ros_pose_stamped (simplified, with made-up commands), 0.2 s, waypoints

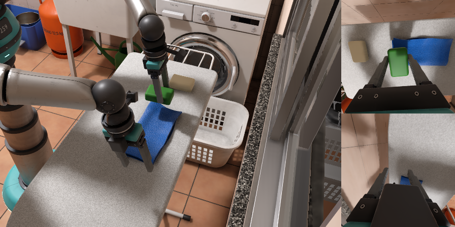R 578 -205 1011, 20 7 -98, -98 3 -20, 56. L 534 107 973, 17 0 -99, 3 -100 1, 55. Camera 798 -654 1685, -21 68 -71, 94 33 3
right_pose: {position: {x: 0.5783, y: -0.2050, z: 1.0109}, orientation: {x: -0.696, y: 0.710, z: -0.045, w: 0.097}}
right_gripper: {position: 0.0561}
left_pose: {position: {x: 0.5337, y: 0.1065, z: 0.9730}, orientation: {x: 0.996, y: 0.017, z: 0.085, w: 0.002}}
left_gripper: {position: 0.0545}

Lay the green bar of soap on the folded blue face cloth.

right_pose: {position: {x: 0.5782, y: -0.2048, z: 1.0109}, orientation: {x: -0.696, y: 0.710, z: -0.045, w: 0.097}}
left_pose: {position: {x: 0.5396, y: 0.0548, z: 0.9690}, orientation: {x: 0.996, y: 0.004, z: 0.085, w: 0.003}}
left_gripper: {position: 0.0476}
